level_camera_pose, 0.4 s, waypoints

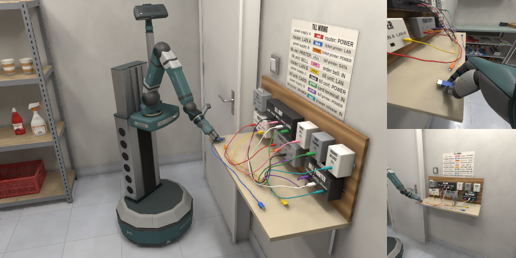R 111 770 1551, 65 76 4, 7 0 -100, 4, tips 16 34 124, 16 61 126, 6 44 68. Base. Camera 1664, -1 41 91, 100 3 0
R528692638565576504507500400004t500500500i500500500m500500500 B500500500

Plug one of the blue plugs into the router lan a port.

R528693638580560496496500400000t500505499i500495499
